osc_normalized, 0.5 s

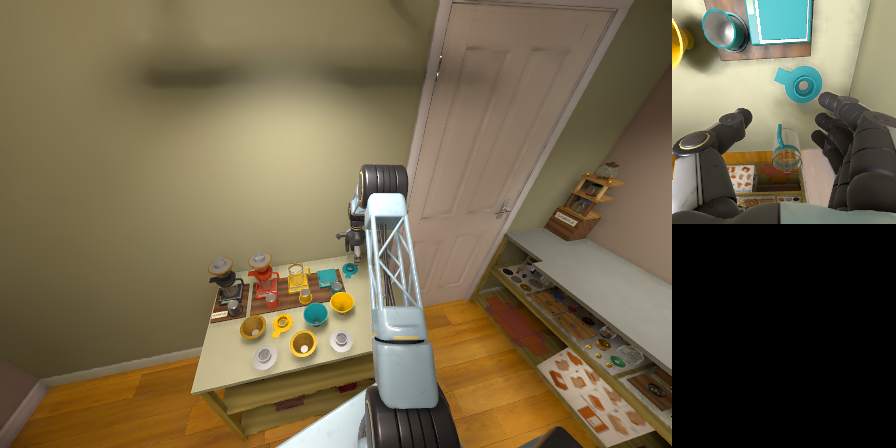R 763 -337 169, 0 0 -100, 93 -36 0, 87, tips 0 -56 176, 30 53 178, 0 54 178, -30 54 178. Base. Camera 18 162 1000, 73 -38 -58, -46 -89 0

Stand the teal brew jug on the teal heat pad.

[-0.190, -0.704, -0.080, 0.009, 0.004, -0.269, -0.14, 0.000, 0.000, 0.000, 0.000, 0.000, 0.000, 0.000, 0.000, 0.000, 0.000, 0.000, 0.000, 0.000, 0.000, 0.000]
